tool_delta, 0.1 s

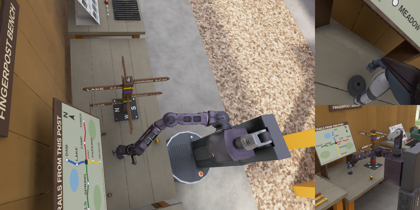R 2 1252 121, -1 100 -7, -99 0 10, 70, tips 13 -2 105, 20 80 105, 5 81 106, -9 34 56, -18 33 50. Base. Camera 1303, 19 91 36, 98 -20 0

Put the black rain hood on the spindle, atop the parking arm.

R499500519500500501499t500503500i500497500m500498500r500500500l500500500 B500500500
